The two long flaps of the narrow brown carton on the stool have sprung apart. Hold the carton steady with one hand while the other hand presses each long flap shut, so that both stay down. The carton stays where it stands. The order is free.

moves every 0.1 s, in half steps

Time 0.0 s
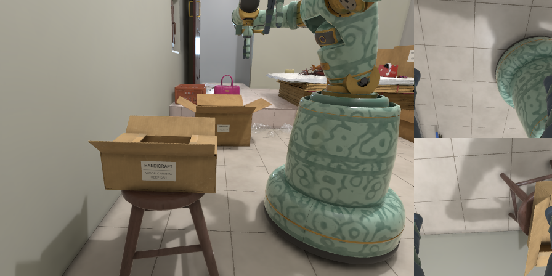C519 R532501470500600500496500400083t500451596i500549597e538464532 L527490370500600500504500600083t500550596i500451597e583460344

R502498502 L502498502
R502506502e498522496 L502504502
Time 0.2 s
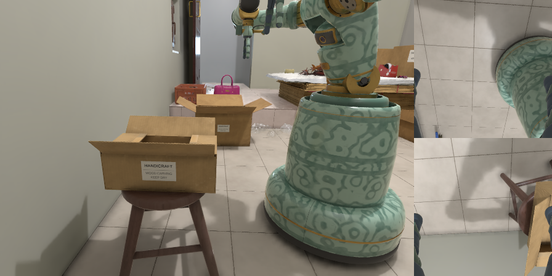C519 R532501470500600500496500400083t500450596i500549597e538464532 L527490370500600500504500600083t500550596i500451597e583460344

R500520500e496558494 L500520500e492524500
R500534500e492582492 L500534500e490544501
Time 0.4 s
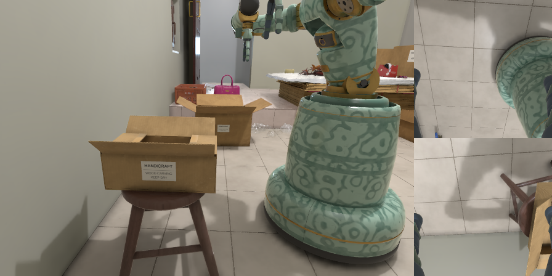C519 R532504470500600500496500400083t500450596i500549597e537470532 L527493370500600500504500600083t500550596i500451597e583463344

R502536502e492582492 L502534502e490556501
R502526502e494566492 L504524502e490552501
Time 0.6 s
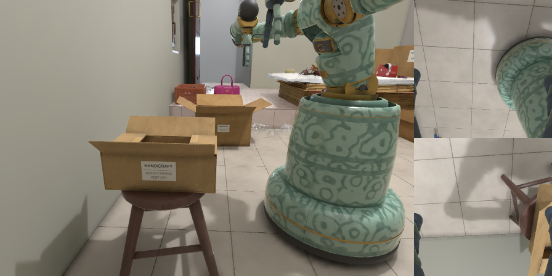C519 R532508470500600500496500400083t500450596i500549597e536479531 L527497370501600500504500600083t500550596i500451597e583469344

Re498540492 Le492532502
hold
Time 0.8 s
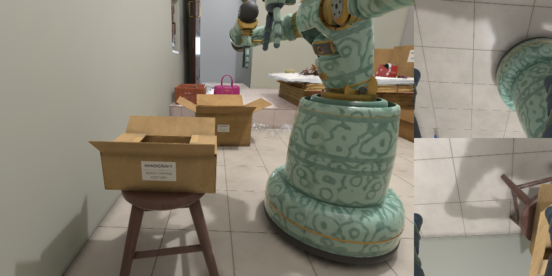C519 R532508470500600500496500400083t500450596i500549597e536483530 L527498370500600500504500600083t500550596i500451597e582474344

hold
hold
hold
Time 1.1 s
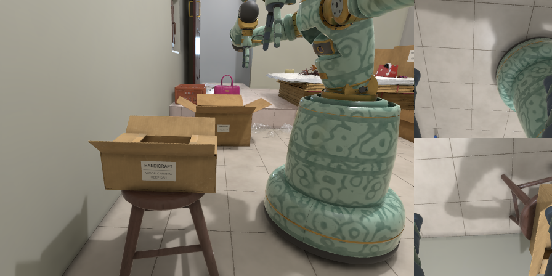C519 R532508470500600500496500400083t500450596i500549597e536483530 L527498370500600500504500600083t500550596i500451597e582474344

hold
Le498502500
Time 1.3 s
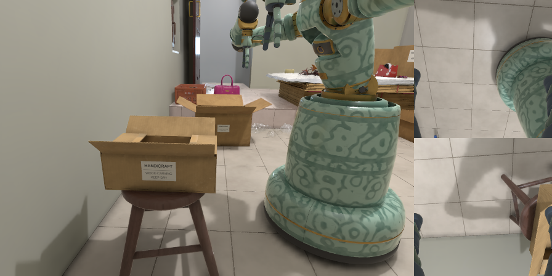C519 R532508470500600500496500400083t500450596i500549597e536483530 L527498370500600500504500600083t500550596i500451597e582474344

Le492510502
Le492514502
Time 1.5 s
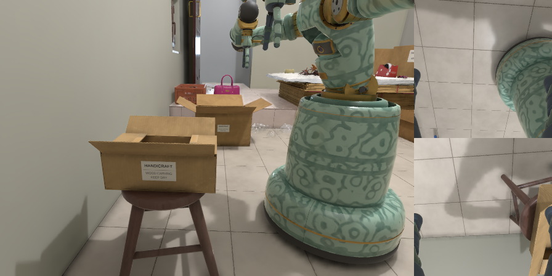C519 R532508470500600500496500400083t500450596i500549597e536483530 L527498370500600500504500600083t500550596i500451597e581476345

Le492518502
R500500500498500500500t500506500i500491500 L498502504t500493500i500510500e490514503
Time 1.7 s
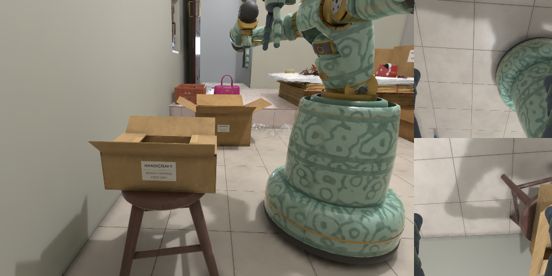C519 R532509470500600500496500400083t500451596i500549597e536484530 L527498370500600500504500600083t500550596i500451597e580478345

R490508497492500500500t500512500i500488500e504496508 L489508513t500488500i500512500e486486501
R480516493488500501500i500489500e507494512 L481516517500500498500t500488500i500511500e484464499
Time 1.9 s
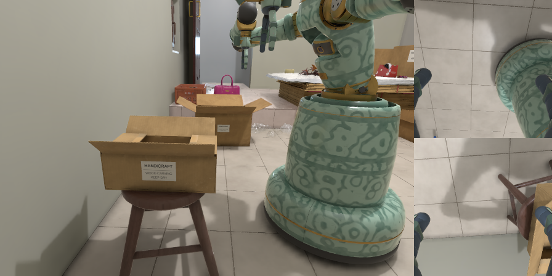C519 R530510469500600497496497400070t500459597i500540597e536483531 L525499371501600500504500600070t500541597i500460597e579477345

R475518491486500501500t500510499i500490499 L477520519t500490499i500510499e478486501
R475520489486500501500t500507500i500489500 L477522519500500498500t500493500i500504500e463532512
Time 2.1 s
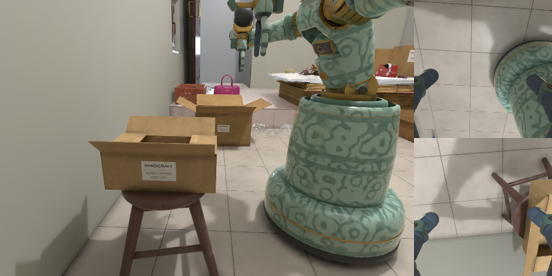C519 R527512468500600492496492400060t500464596i500535597e537483532 L522501373501600500504500600060t500535596i500465597e577475345

R477520489486500501500t500506500i500489500 L475524522t500495500i500504500e455558519
R471524488482500501500t500505500i500495500 L468530528500500498500t500500501i500503500
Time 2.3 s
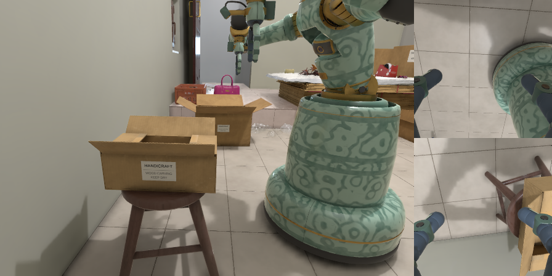C519 R525514467500599486496486401050t500467597i500528597e538485532 L519504376502600500504500600055t500533597i500466597e572480347

R457534481476500501500t500505500i500495500 L452540539500500496500t500498501i500515499
R447542477470500502500t500506500 L439548550500500496500t500500499i500503500
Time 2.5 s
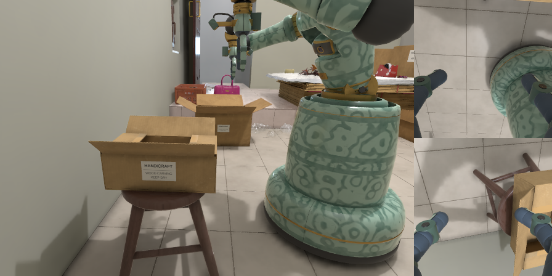C519 R521517465500598479496479402047t500470596i500528597e539488533 L515508379503600500504500600053t500533597i500469597e565487351

R445546477468500502500t500501500i500490499 L435552552498500496500t500498499
R445546477468502502500i500499500 L437554550498500496500t500498499
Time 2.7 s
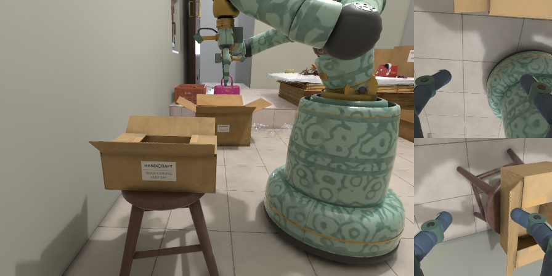C519 R513524461499594465496465406040t500472597i500523597e541492533 L506515386506600499504500600049t500532596i500472597e558493357

R444546475468502502500t500502500i500497500 L437554550500500496500
R444546475468500502500i500503500 L437552552500500496500t500499500
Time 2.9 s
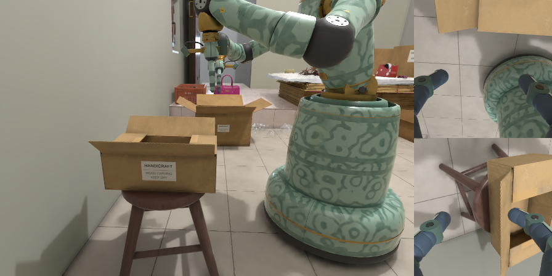C519 R507529458498589454496454411040t500472597i500523597e542496531 L499521391507600499504500600049t500531596i500470597e551497363

R444546475468500502500 L435552550500500496500
R444546475468500502500 L435554550500500494500
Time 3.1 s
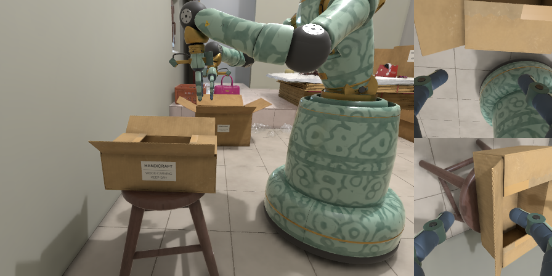C519 R500534455498583444496444417039t500474597i500524597e542500529 L491527397510600499504500600050t500530596i500470597e545499370

R444546475468500502500 L435554550
R446546475470500502500i500501500 L439550548500500496500
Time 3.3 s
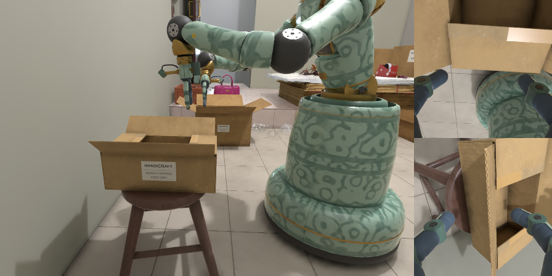C519 R496538453498577437497437423039t500474597i500525597e542504524 L486532401511599499504500600050t500531596i500470597e539500378

R453540477472500504500 L446544543500500496500e452484569
R461532482478500503500 L458536535e460480561
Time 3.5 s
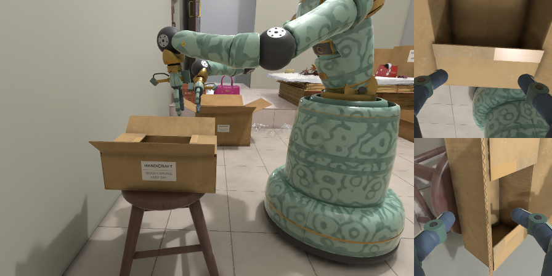C519 R489543450497569427497427432040t500474597i500525597e542507519 L479538406513599499504501600050t500531596i500470597e534499385

R471522488484500501500 L471524522e473486548
R485514491490500501500 L483514513500500500500
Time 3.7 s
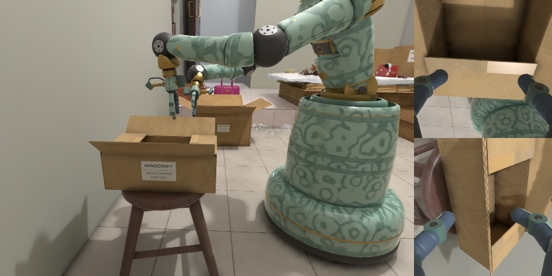C519 R486546448497565424497424435040t500474597i500525597e541508515 L476540408513599499504501600050t500531596i500470597e531497390

R496504496
hold
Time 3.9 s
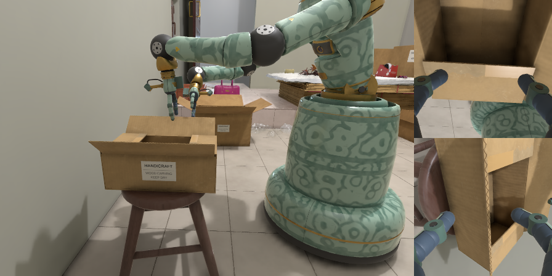C519 R486546448497564423498423436040t500474597i500525597e541509513 L475541409513599499504501600050t500531596i500470597e530497392

hold
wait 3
L504496502
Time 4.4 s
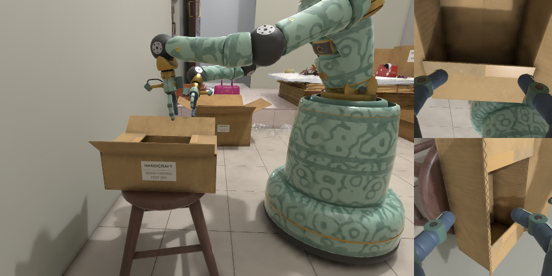C519 R486546448497564423498423436040t500474597i500525597e541509514 L475541409513599499504501600050t500531596i500470597e531497392

R504496502
L504496502
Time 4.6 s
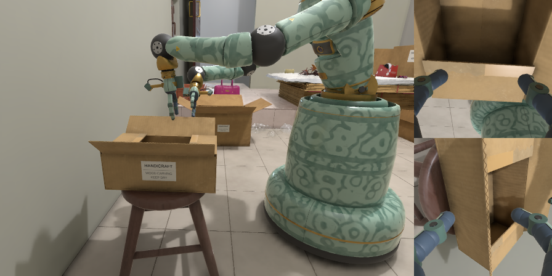C519 R486546448497564423498423436040t500474597i500525597e541509514 L475541409513599499504501600050t500531596i500470597e531497392

hold
hold
R499504490t500505500i500495500 L504506502500500498500
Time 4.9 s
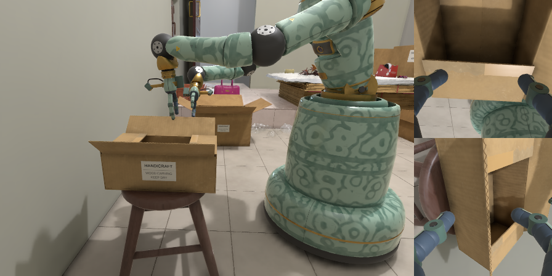C519 R486546448497564423498423436040t500474597i500525597e541509514 L475541409513599499504501600050t500531596i500470597e531497392

R497512480 L506514504
R496520472t500505500i500495500 L508522506500500496500
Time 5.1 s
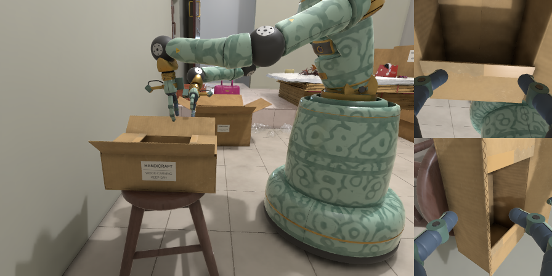C519 R485547446497564423498423436034t500478597i500522597e540509511 L476542409514599499504501600050t500531596i500470597e531497392

R496522468t500505500i500495500 L508528506500500496500
R498524468t500505500i500495500 L510538507500500494500
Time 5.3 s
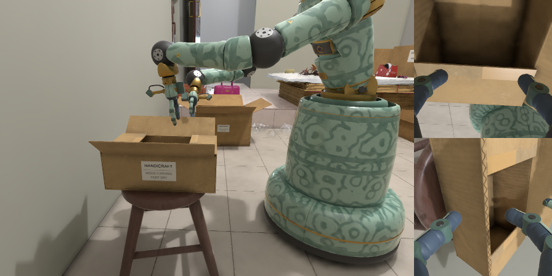C519 R485550443497564423498423436029t500480597i500520597e540510507 L476546410516599499504501600050t500531596i500470597e531498394

R500524468t500506500i500495500 L513544511500498494500
R502524470t500505500i500495500 L515544509500498496500
